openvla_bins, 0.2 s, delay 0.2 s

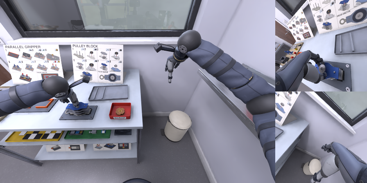R 172 -94 545, 0 75 66, 11 -66 74, 96, tips 15 -12 123, 21 106 124, 4 106 125, -13 107 122, -28 104 102. L -342 67 542, 0 75 67, 64 51 -57, 25, tips 15 -26 125, 24 -66 126, 6 -67 126, -10 -40 66, -22 -39 60. Base. Camera 494, 0 -75 -66

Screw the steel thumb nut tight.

128 128 128 128 128 128 255 128 128 128 128 128 128 128 128 128 128 128 128 128 128 128 128 128 128 126 157 154 22 129 121 127 128 132 127 128 132 127 128 128 126 129 128 126 128 128 128
